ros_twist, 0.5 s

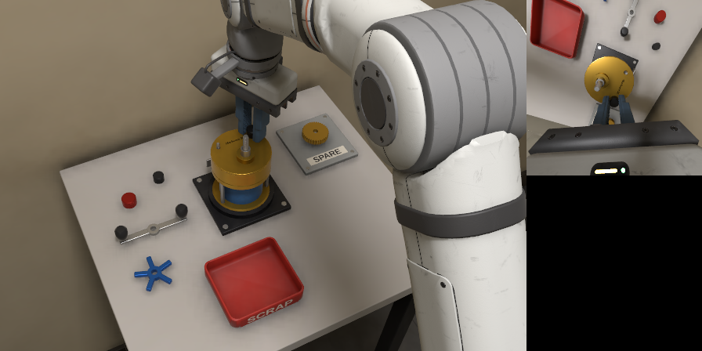R 649 -56 119, 0 0 -100, 89 45 0, 16. Camera 92 220 763, 56 -30 -77, -44 -90 3

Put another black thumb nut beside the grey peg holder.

twist: {linear: {x: 0.000, y: 0.001, z: 0.007}, angular: {x: -0.01, y: 0.00, z: 1.53}}
gripper: {position: 0.000}
